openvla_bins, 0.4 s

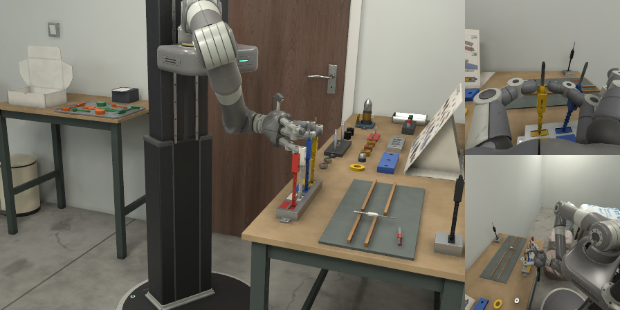R 255 -64 1572, 87 18 -46, -49 24 -84, 17, tips 0 -21 158, 30 120 160, 0 19 160, -30 119 162. Base. Camera 556, 2 -96 -28

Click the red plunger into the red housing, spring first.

113 107 123 129 121 111 29 128 128 128 128 129 127 128 128 128 128 128 128 128 128 128
